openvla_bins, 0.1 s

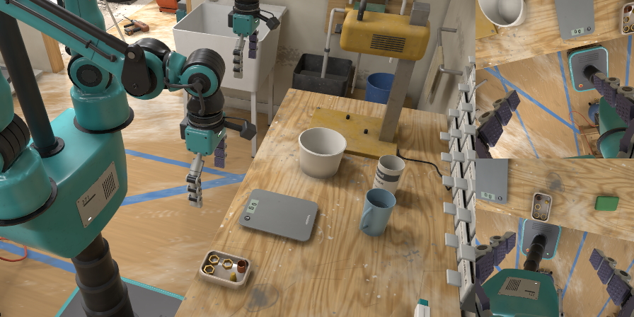R -59 55 878, -1 78 63, -33 59 -74, 116. L 23 -257 1199, 0 78 63, -33 59 -74, 116. Camera 974, 0 -78 -63

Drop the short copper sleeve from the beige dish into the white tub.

128 129 128 128 128 128 255 128 128 127 128 128 128 235
